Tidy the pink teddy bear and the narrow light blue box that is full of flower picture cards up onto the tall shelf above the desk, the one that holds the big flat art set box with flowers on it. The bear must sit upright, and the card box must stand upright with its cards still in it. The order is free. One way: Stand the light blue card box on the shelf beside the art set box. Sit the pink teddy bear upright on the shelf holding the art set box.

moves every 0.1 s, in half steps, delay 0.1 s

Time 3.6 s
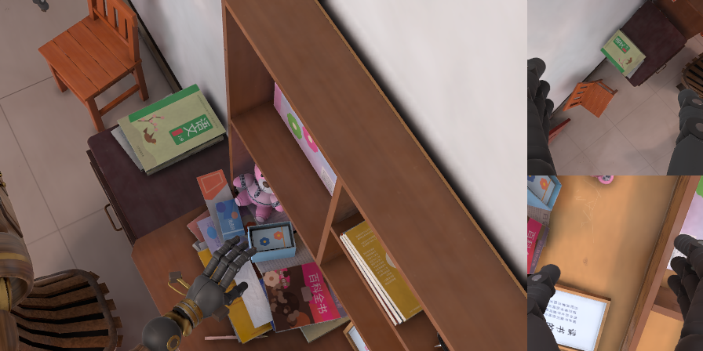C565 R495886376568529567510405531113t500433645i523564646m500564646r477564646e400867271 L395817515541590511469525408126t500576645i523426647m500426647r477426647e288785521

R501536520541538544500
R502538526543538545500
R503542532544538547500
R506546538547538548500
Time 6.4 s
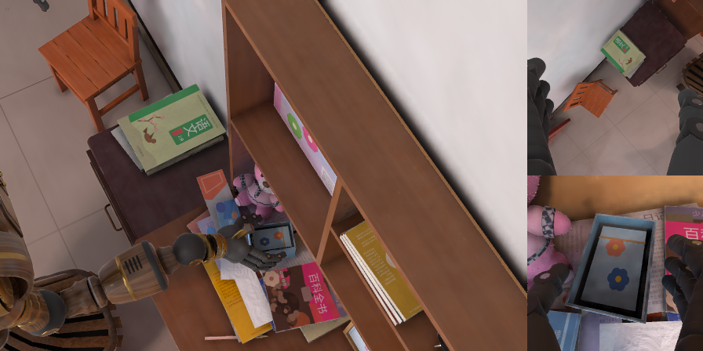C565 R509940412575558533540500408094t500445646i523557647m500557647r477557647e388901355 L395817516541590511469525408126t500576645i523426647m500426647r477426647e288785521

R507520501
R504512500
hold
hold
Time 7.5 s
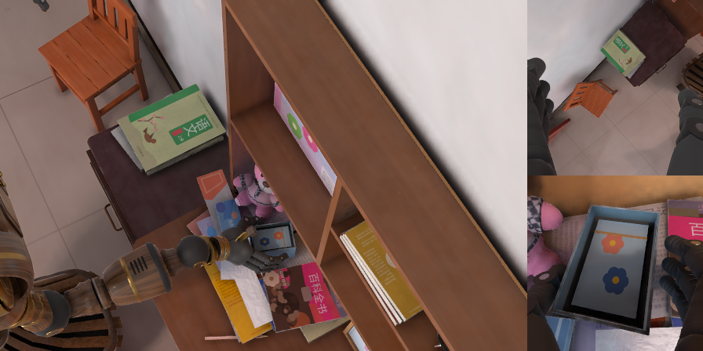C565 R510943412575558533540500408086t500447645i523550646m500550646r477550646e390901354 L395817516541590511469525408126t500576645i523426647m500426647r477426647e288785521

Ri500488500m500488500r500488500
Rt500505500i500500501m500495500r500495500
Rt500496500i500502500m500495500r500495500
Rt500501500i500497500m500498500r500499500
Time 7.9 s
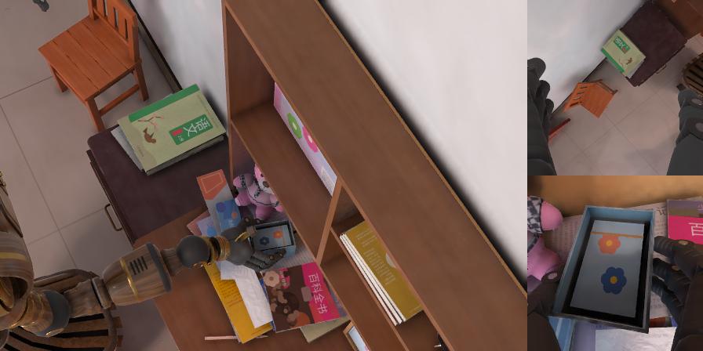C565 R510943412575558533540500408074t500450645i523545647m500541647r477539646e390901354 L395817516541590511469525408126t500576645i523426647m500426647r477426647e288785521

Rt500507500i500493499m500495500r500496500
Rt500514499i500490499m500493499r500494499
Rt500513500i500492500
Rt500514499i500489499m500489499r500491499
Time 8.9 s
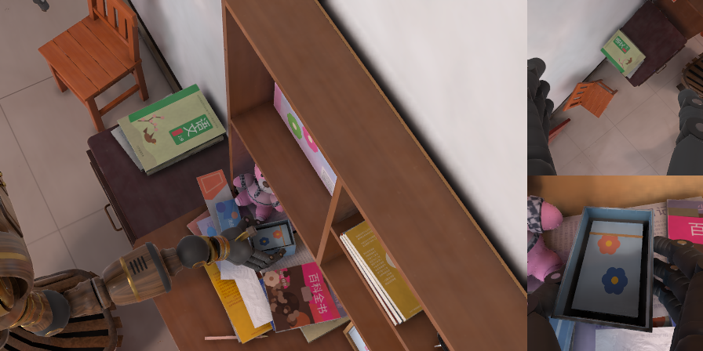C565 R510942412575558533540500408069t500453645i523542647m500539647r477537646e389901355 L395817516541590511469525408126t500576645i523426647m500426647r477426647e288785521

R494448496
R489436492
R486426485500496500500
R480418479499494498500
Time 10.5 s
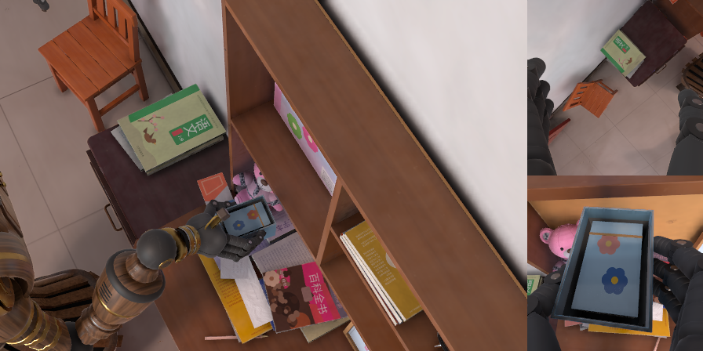C565 R495864395569557545554500416069t500453645i523542647m500539647r477537646e412898338 L395817516541590511469525408126t500576645i523426647m500426647r477426647e288785521

R501412497
R501430497500498500500
R501450497
R499470498
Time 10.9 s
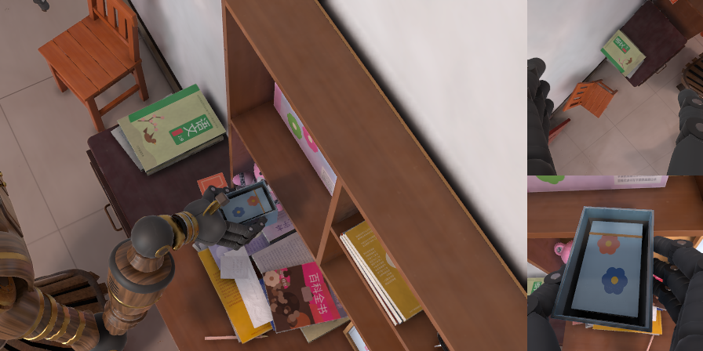C565 R495849395568557545555500417069t500453645i523542647m500539647r477537646e427891341 L395817516541590511469525408126t500576645i523426647m500426647r477426647e288785521

hold
hold
hold
R513498503
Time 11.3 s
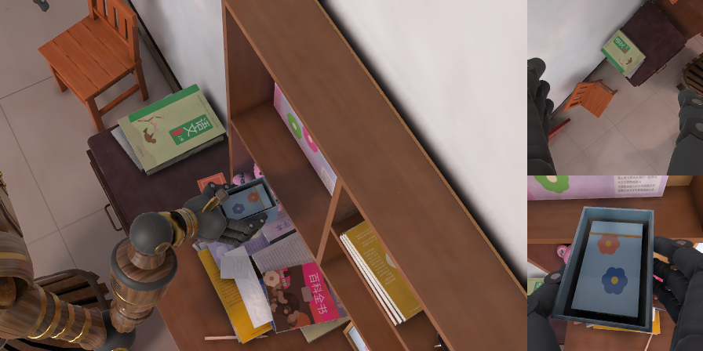C565 R495847395568557545555500417069t500453645i523542647m500539647r477537646e428890341 L395817516541590511469525408126t500576645i523426647m500426647r477426647e288785521

R527500504500498500500
R547500508500496500500
R561502509500494500500
R573502512502494499500
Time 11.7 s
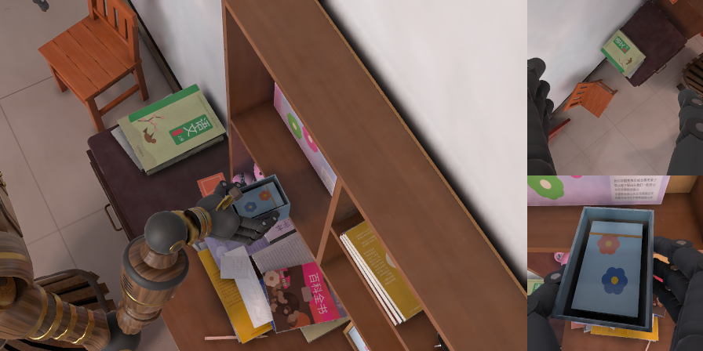C565 R507848397566558548558500419069t500453645i523542647m500539647r477537646e433887339 L395817516541590511469525408126t500576645i523426647m500426647r477426647e288785521

R580502511502494499500
R573500512500494500500
R564500510500496500500
R551504508502496499500
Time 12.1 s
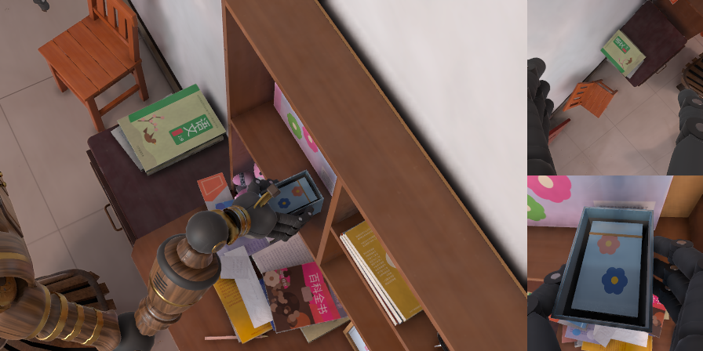C565 R521848399564558550561500421069t500453645i523542647m500539647r477537646e440882339 L395817516541590511469525408126t500576645i523426647m500426647r477426647e288785521

R539510507
R524514503
R512516501
R504516500
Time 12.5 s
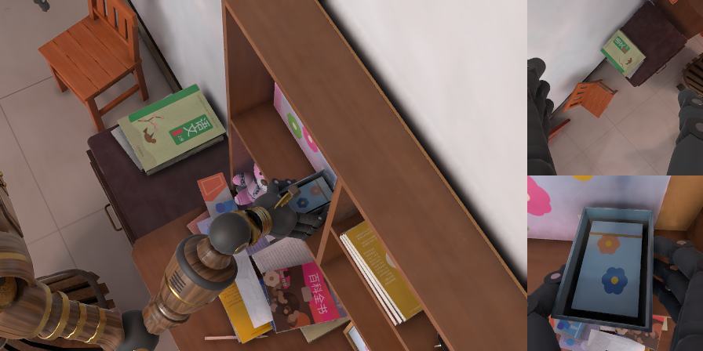C565 R528852400564557551562501422069t500453645i523542647m500539647r477537646e441881338 L395817515541590511469525408126t500576645i523426647m500426647r477426647e289785522

R501514502
R499508503
hold
R500502500
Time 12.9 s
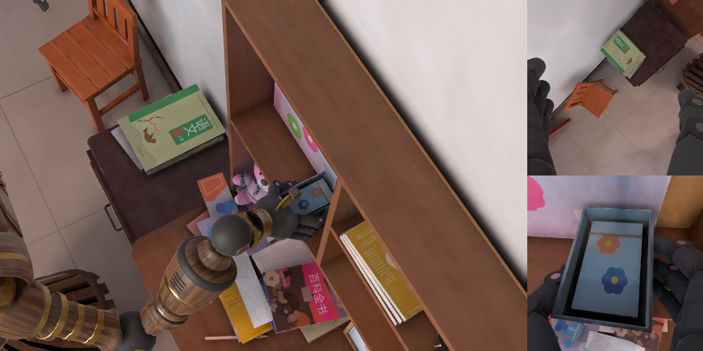C565 R528854400564557551562500422069t500453645i523542647m500539647r477537646e440882339 L395817516541590511469525408126t500576645i523426647m500426647r477426647e289786522

hold
Rt500510500i500492499m500492499r500493499
Rt500503500i500497500m500497500r500498500
R500500500t500499500i500501500m500501500r500501500
R500500500501498502500t500498500i500502500m500502500r500502500
Rt500497500i500503500m500503500r500503500
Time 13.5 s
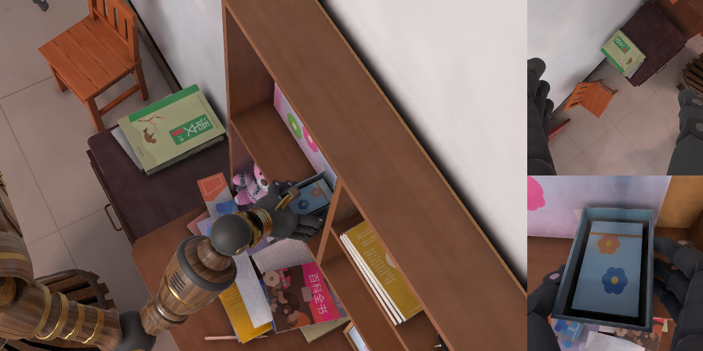C565 R528854400564557551563500422073t500451644i523544647m500541647r477539646e440882338 L395817516541590511469525408126t500576645i523426647m500426647r477426647e289785522

Rt500496500i500504500m500504500r500504500
R500498500500500500500t500487500i500512500m500515500r500517500
Rt500480500i500518500m500519500r500523500
R500498500t500487501i500516500m500517500r500520500
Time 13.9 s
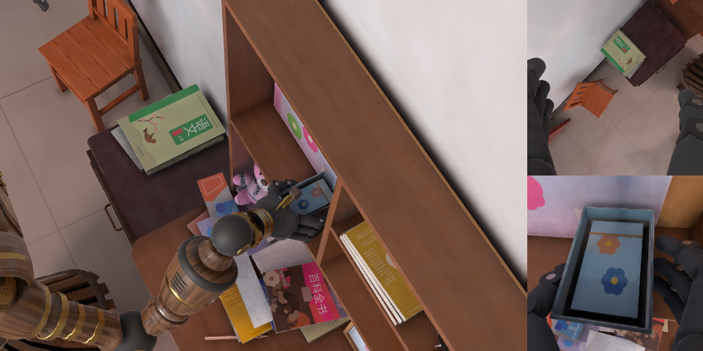C565 R528854400564557551563500422101t500437645i523557647m500556647r477556647e440882338 L395817516541590511469525408126t500576645i523426647m500426647r477426647e289785522

Rt500492500m500511500
Rt500499500
R499498498t500502500i500500499m500501500r500500499
R488494490t500493500i500507500m500507500r500507500
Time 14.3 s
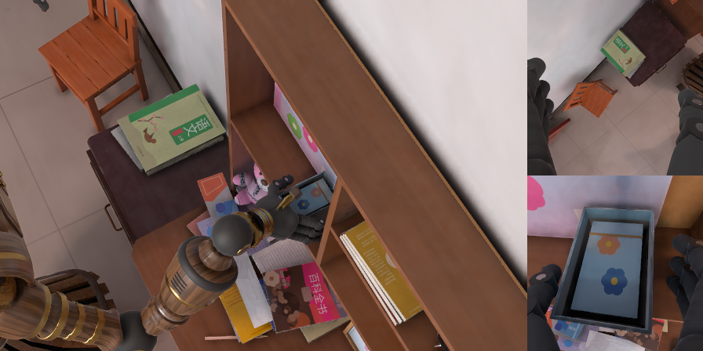C565 R528854400564557551563501422111t500435645i523563647m500564647r477563647e440881338 L395817516541590511469525408126t500576645i523426647m500426647r477426647e289785522

R477490481500502500500t500490500i500511500m500510500r500511500
R465484471i500510500r500510500
R455480465500502500500t500495500r500505500
R440488461499504498500t500498500i500501500m500501500
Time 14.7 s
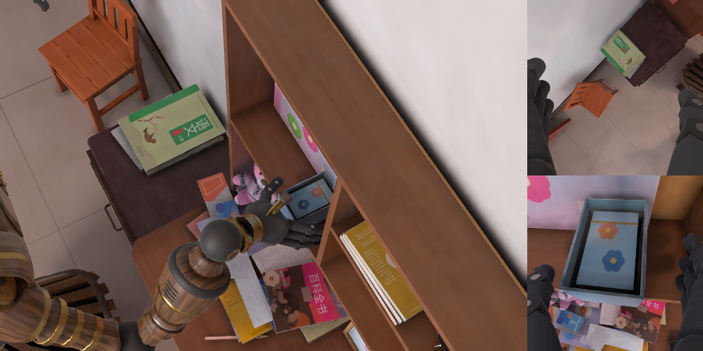C565 R521850394565557551561500421126t500425645i523574647m500574647r477574646e439882330 L395817516541590511469525408126t500576645i523426647m500426647r477426647e289785522

R430504464501508497500
R435540486503510496500
R444574513504512495500
R456590532504508495500
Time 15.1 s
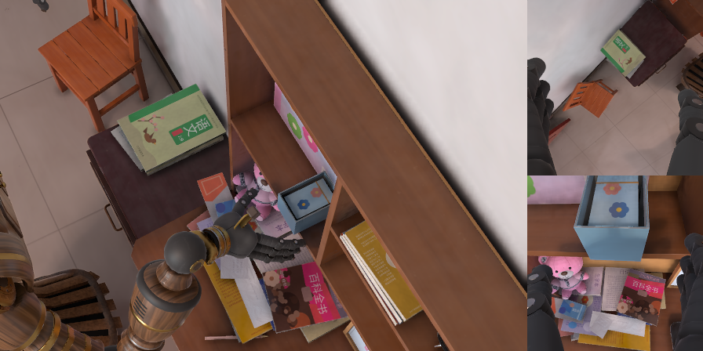C565 R507859391570554547555500417126t500424645i523574647m500574647r477574647e425890325 L395817515541590511469525408126t500576645i523426647m500426647r477426647e289785522

R466592544503500496500
R479590551501490497500
R486588556501482497500
R492586560502476499500
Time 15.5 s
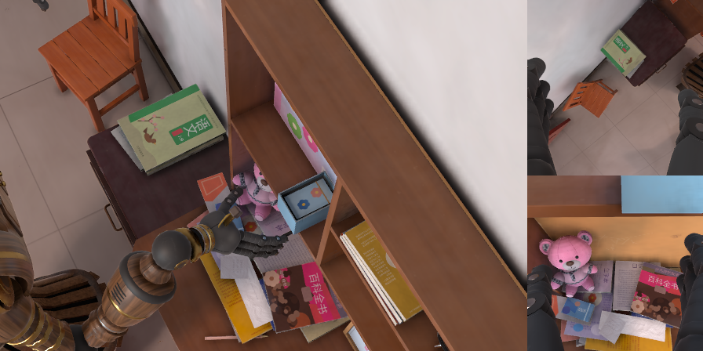C565 R502878402568552551560500420126t500424645i523574647m500574647r477574647e403900337 L395817516541590511469525408126t500576645i523426647m500426647r477426647e288785522

R499584564500472500500
R500584565500470500500
R500582565500470500500
R500574561500474500500
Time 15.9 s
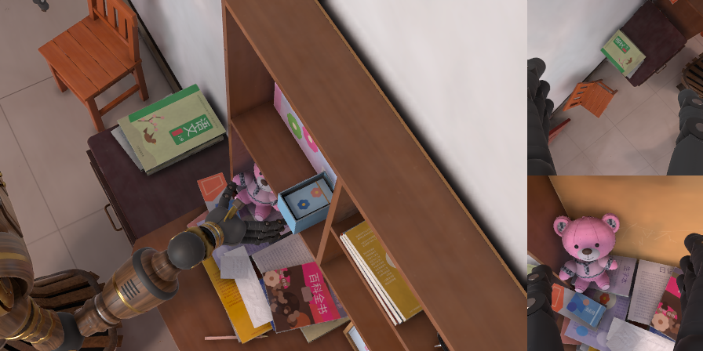C565 R501897417555552565576500435126t500424645i523574647m500574647r477574647e398901344 L395817516541590511469525408126t500576645i523426647m500426647r477426647e289785522

R500564552500476500500
R499548538501482502500
R499530525501488502500
R500514513
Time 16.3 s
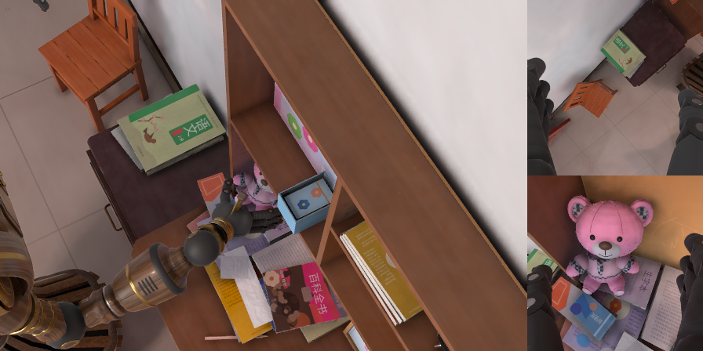C565 R501909427545552572585500447126t500424645i523574647m500574647r477574647e400901348 L395817516541590511469525408126t500576645i523426647m500426647r477426647e289785522

R499506503498498501500
hold
hold
R500498500
hold
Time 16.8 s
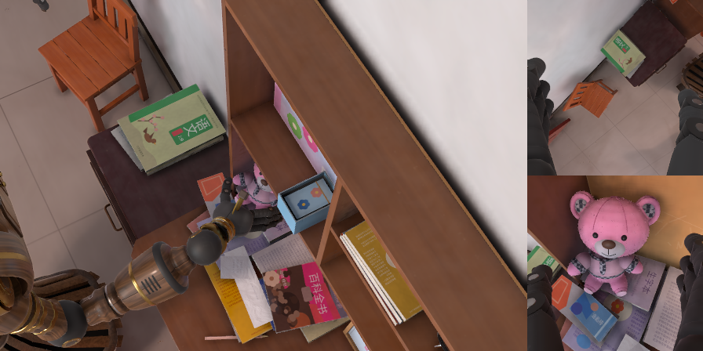C565 R501909427545553572585500447126t500424645i523574647m500574647r477574647e400900349 L395817516541590511469525408126t500576645i523426647m500426647r477426647e289785522

R500498500
hold
hold
R500498500
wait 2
R506508512t500501500i500499500m500499500r500499500
R514518527
R522528538
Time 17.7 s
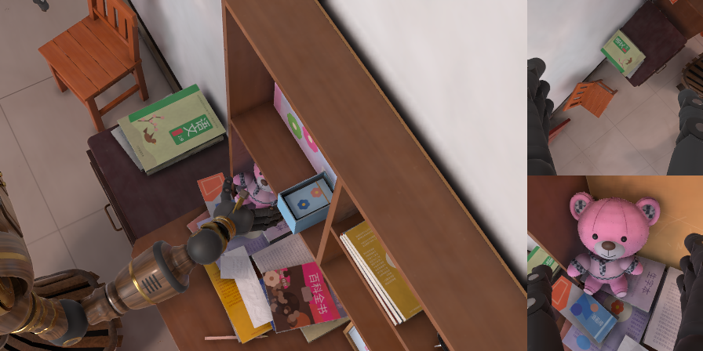C565 R502910429545553572585500447126t500425645i523573647m500573647r477574647e401900352 L395817515541590511469525408126t500576645i523426647m500426647r477426647e289785522

R526534547
R525532545
R522526538
R519522533
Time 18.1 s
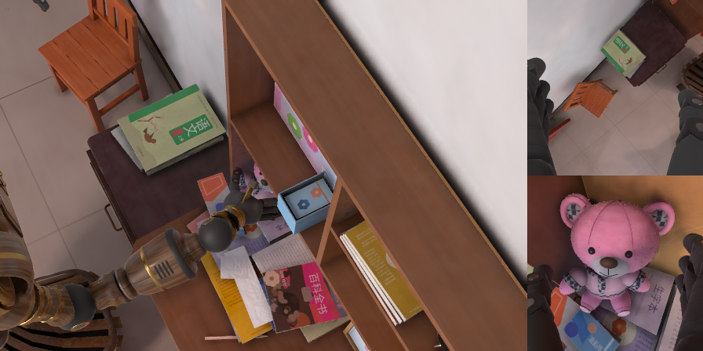C565 R508917438545553572585500447126t500426645i523573647m500573647r477573647e406897360 L395817516541590511469525408126t500576645i523426647m500426647r477426647e289785522

R517520529
R513518525
R511514521
R506510512
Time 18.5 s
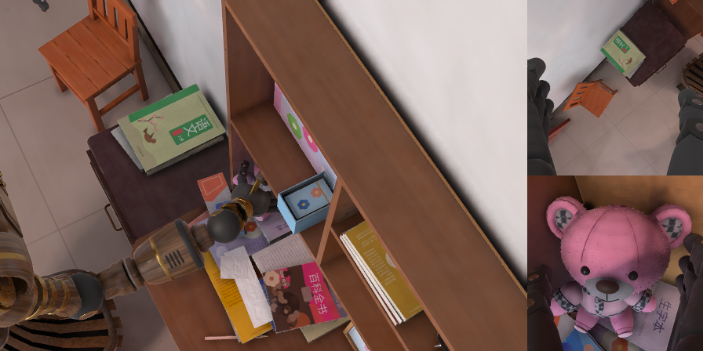C565 R511921445545553572585500447126t500425645i523573647m500573647r477573647e409895364 L395817516541590511469525408126t500576645i523426647m500426647r477426647e289785522

hold
hold
hold
hold
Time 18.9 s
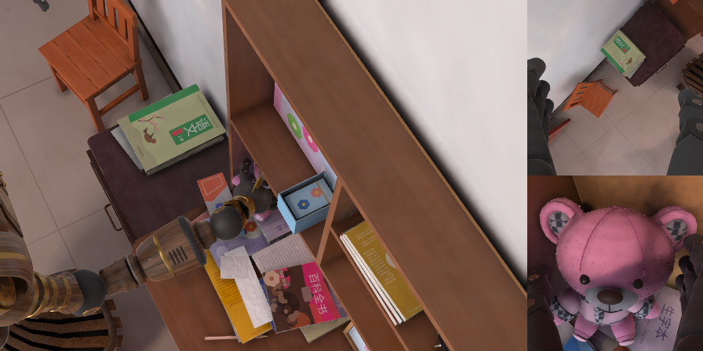C565 R512922446545553572585500447126t500425645i523573647m500573647r477573647e409895364 L395817516541590511469525408126t500576645i523426647m500426647r477426647e289785522

hold
hold
hold
R500500500t500504500i500496500m500497500r500496500
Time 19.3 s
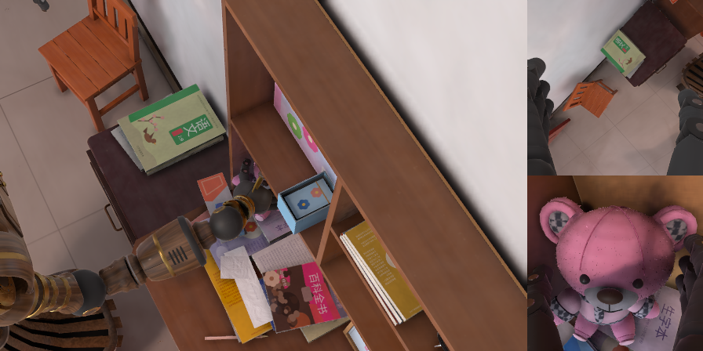C565 R512922446545553572585500447126t500425645i523573647m500573647r477573647e409895364 L395817516541590511469525408126t500576645i523426647m500426647r477426647e289785522

Rt500511500i500488500m500489500r500488500
R501500502t500511500i500488500m500489500r500488500
R501502502t500510499i500489499m500490499r500489499
R501502502t500507499i500489499m500490499r500489499
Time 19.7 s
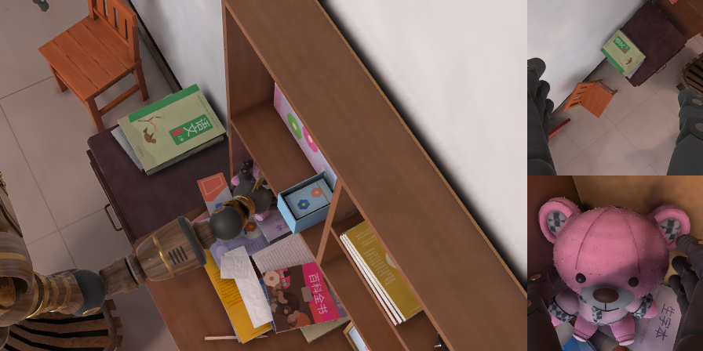C565 R512922446545553572585500447110t500435646i523563647m500562647r477561647e409895364 L395817516541590511469525408126t500576645i523426647m500426647r477426647e289785522

R501500502t500507500i500488500m500489500r500489500
R501500502t500507500i500486501m500488500r500487500
Rt500508500i500486501m500488500r500488500
R501500502t500509500m500488500r500495500
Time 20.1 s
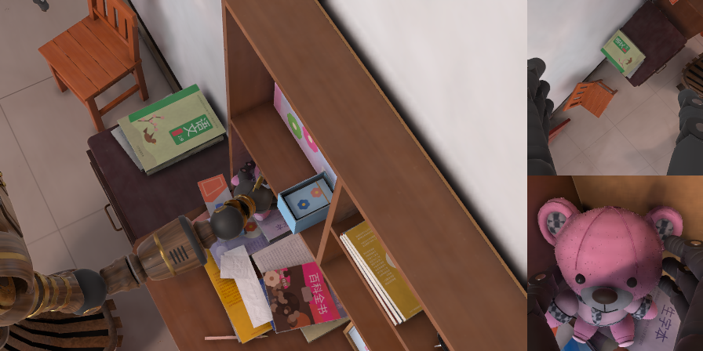C565 R512923446545553572585500447094t500440645i523552646m500552647r477548646e410895365 L395817516541590511469525408126t500576645i523426647m500426647r477426647e289785522

R501500502t500510500i500495500m500495500r500495500
Rt500511500i500495500m500495500
R500500500t500502500i500499500m500499500r500498500
Rt500505501i500495500m500495500r500496500
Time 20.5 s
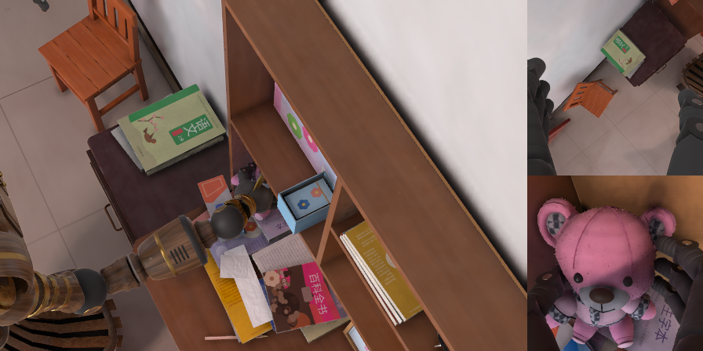C565 R512923446545553572585500447083t500446645i523547647m500547647r477544646e410895365 L395817516541590511469525408126t500576645i523426647m500426647r477426647e289785522

Rt500509501i500493500m500493500r500493500
Rt500512501i500491500m500492500
Rt500512500m500492500r500493500
Rt500511500i500492500m500493500r500494500
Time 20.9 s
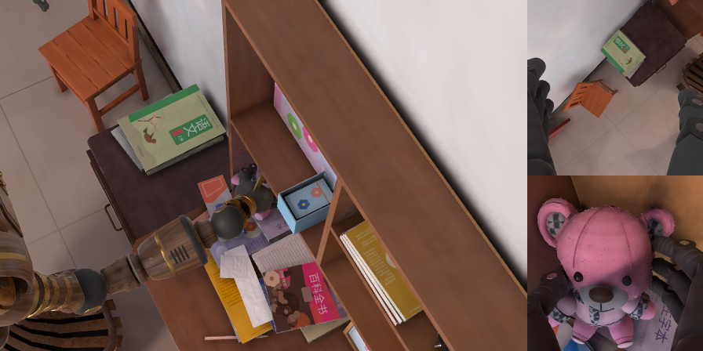C565 R512923446545553572585500447076t500449645i523543647m500543647r477539647e410895365 L395817516541590511469525408126t500576645i523426647m500426647r477426647e289785522

Rm500493500
Rt500509499i500493499m500493499r500494499
R498496501t500509499i500493499m500493499
R495486496i500493499r500495499
R493474490t500507500
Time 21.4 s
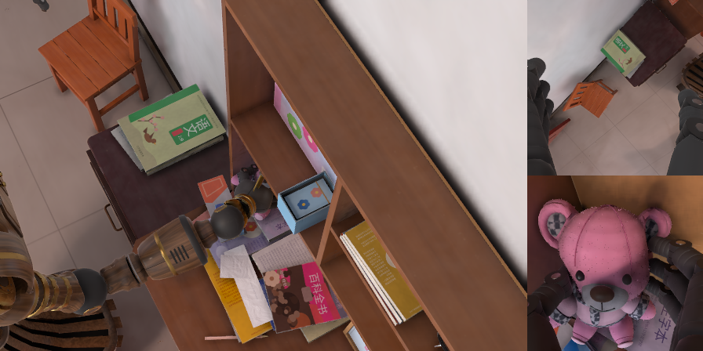C565 R512922446545553572585500447068t500453645i523540646m500539646r477536646e410895365 L395817516541590511469525408126t500576645i523426647m500426647r477426647e289785522

R490464485500502500500t500505500i500495500r500496500
R486458478t500504500m500496500
R478454466502504499500t500503500i500497500m500497500r500497500
R469454453504506498500t500502500r500498500
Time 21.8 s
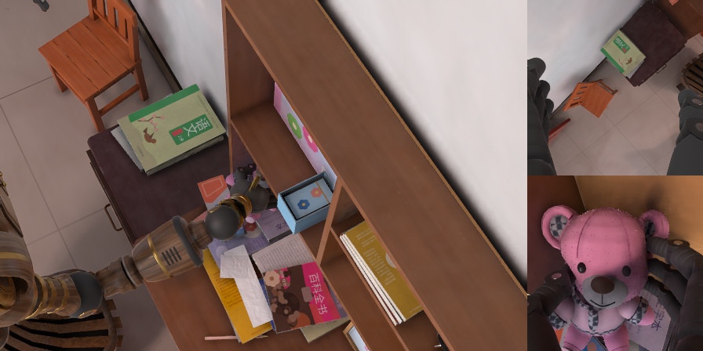C565 R508912440547552571583500445069t500452645i523538646m500539647r477536646e406897362 L395817516541590511469525408126t500576645i523426647m500426647r477426647e288785522

R459452442503506496500t500502500i500498500
R455448433504508495500
R453446430505510497500t500503500m500498500r500498500
R452444432505510497500t500503500
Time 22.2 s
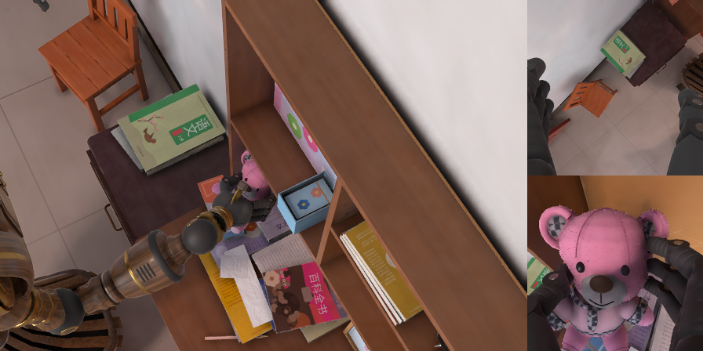C565 R499902427552549570580500440071t500450645i523538646m500539647r477536647e395901352 L395817516541590511469525408126t500576645i523426647m500426647r477426647e289785522

R457436437505510497500i500498500
R462428443503510496500r500498500
R470418455503508496500
R478410466504508498500
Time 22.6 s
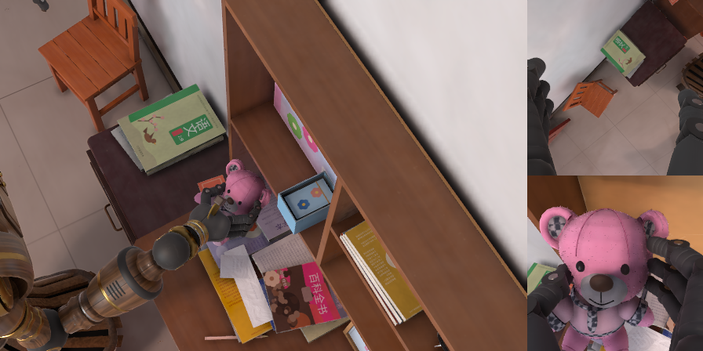C565 R490884414559546567575499434072t500450645i523539647m500539647r477536647e390902343 L395817516541590511469525408126t500576645i523426647m500426647r477426647e289785522

R487404480504508498500
R495400489503506496500
R502398499503504496500
R506398504502504499500
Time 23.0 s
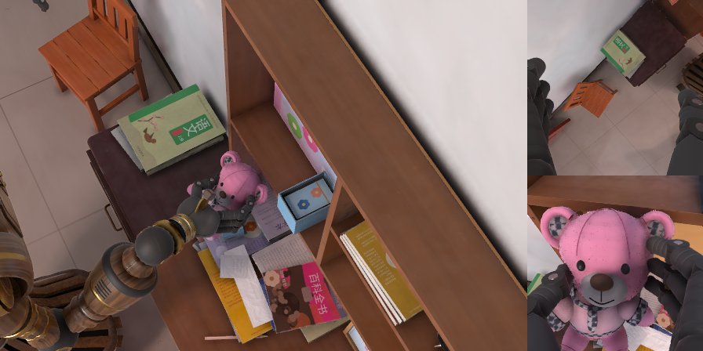C565 R489865411563543565572499431072t500450645i523538647m500540647r477537647e399901347 L395817516541590511469525408126t500576645i523426647m500426647r477426647e288785522

R507398505502504499500
R505398506503504496500
R505398506503504496500
R505400504502506499500
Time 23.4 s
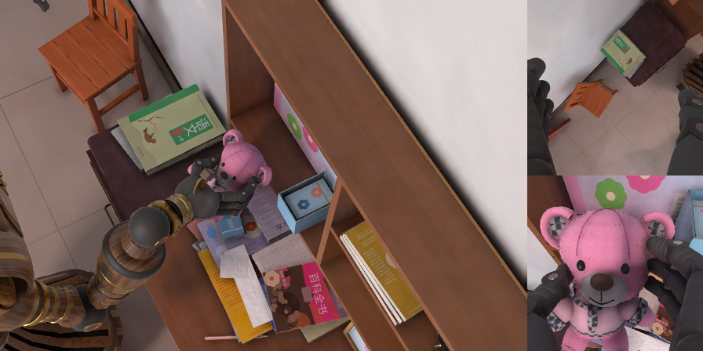C565 R491843413565541564570499428072t500450645i523538647m500540647r477537647e415894360 L395817516541590511469525408126t500576645i523426647m500426647r477426647e288785522

R504410503502504499500
R504424503501502497500
R504446503501502497500
R501464502
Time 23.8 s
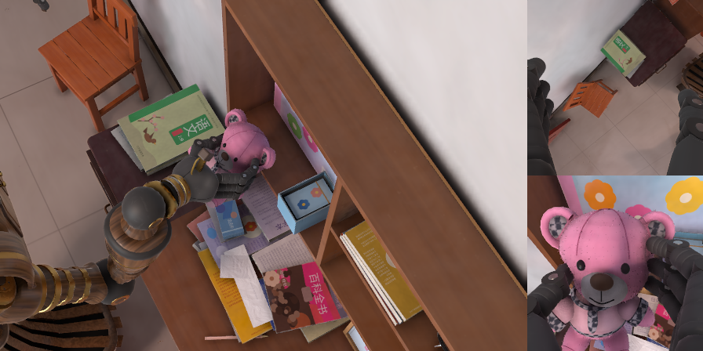C565 R492826413568540562568499427072t500450645i523538647m500540647r477537647e427885370 L395817516541590511469525408126t500576645i523426647m500426647r477426647e289785522

R500482500500502500500
hold
hold
hold
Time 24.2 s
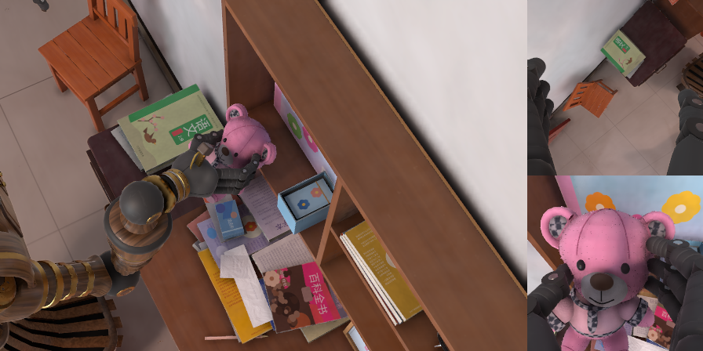C565 R492824413568540562567499426072t500450645i523538647m500540647r477537647e429883372 L395817516541590511469525408126t500576645i523426647m500426647r477426647e289785522

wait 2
R512500505503500496500
R527500513506502490500
R546502519510504484500
R559504524510506479500
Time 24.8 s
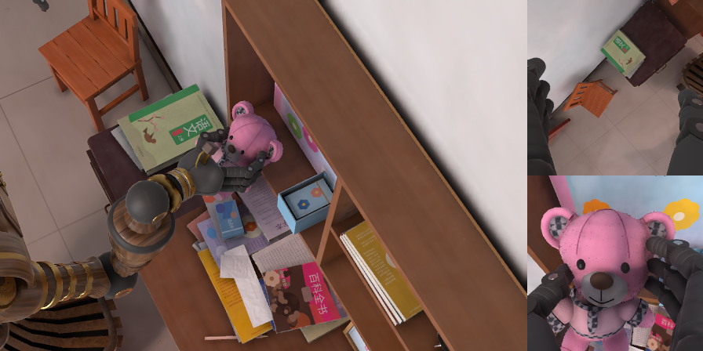C565 R500824417572531562566497425072t500450645i523538647m500540647r477537647e426885371 L395817516541590511469525408126t500576645i523426647m500426647r477426647e288785522

R563502526511508477500
R557502525511508478500
R546508519509506482500
R534516514506504486500
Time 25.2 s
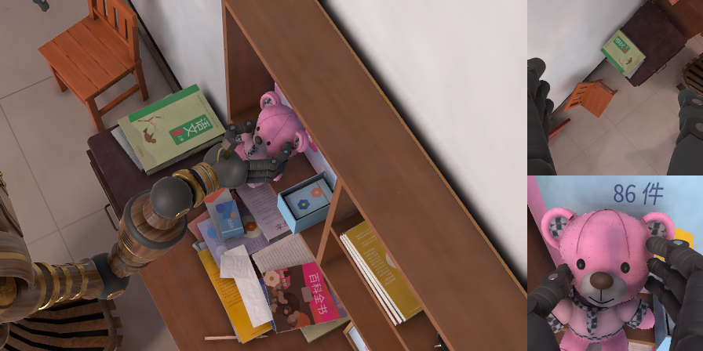C565 R511825421578517560562493422072t500450645i523538647m500540647r477537647e422888371 L395817516541590511469525408126t500576645i523426647m500426647r477426647e288785522

R521520510
R512520505503502496500
R505518502
R501516502
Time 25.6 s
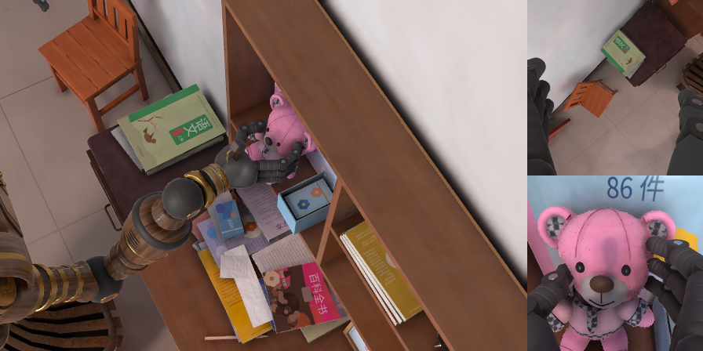C565 R514829423580513559560492421072t500450645i523538647m500540647r477537647e418890370 L395817516541590511469525408126t500576645i523426647m500426647r477426647e288785522

R501512502
hold
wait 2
Rt500501501i500502501m500500501r500501501
Rt500490503i500515503m500514503r500516503
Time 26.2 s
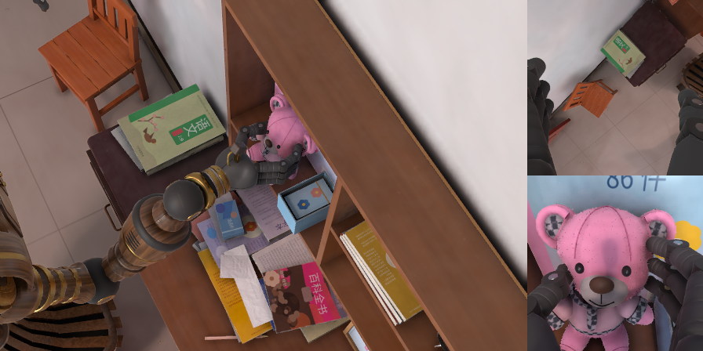C565 R514831423580513559560492421072t500450645i523538647m500540647r477537647e417890369 L395817516541590511469525408126t500576645i523426647m500426647r477426647e289785522

Rt500480502i500525502m500524502r500526502
Rt500477499i500527499m500526499r500529499
Rt500482498i500519498m500521497
Rt500490498i500514498m500514497r500515497
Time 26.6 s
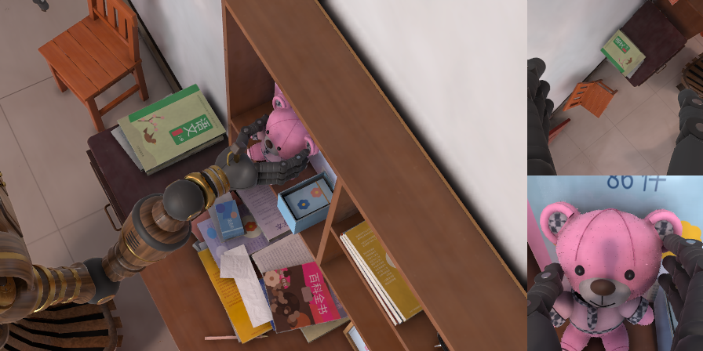C565 R514831423580513559560492421117t500430646i523563649m500564649r477563649e417890369 L395817516541590511469525408126t500576645i523426647m500426647r477426647e289785522

Rt500496499m500507498
Rt500500499
Rt500501500
hold
